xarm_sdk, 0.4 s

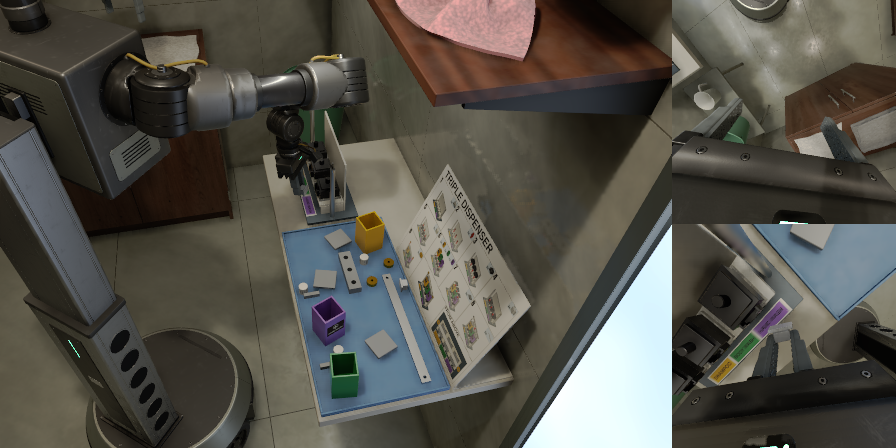R 442 -287 938, 2 -14 -99, -99 -14 0, 19. L 540 330 1261, 0 0 -100, 0 100 0, 110. Camera -493 -888 1941, 62 32 -72, 47 -88 1
right.set_servo_cartesian([441.7, -287.3, 937.9, 179.9, -8.1, -81.8])
right.set_gripper_position(145)
left.set_servo_cartesian([540.0, 330.0, 1260.5, -180.0, 0.0, -180.0])
left.set_gripper_position(850)

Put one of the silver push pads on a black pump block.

right.set_servo_cartesian([505.6, -238.0, 950.7, 180.0, -8.0, -64.3])
right.set_gripper_position(70)
left.set_servo_cartesian([539.8, 329.9, 1260.7, -180.0, 0.0, -179.9])
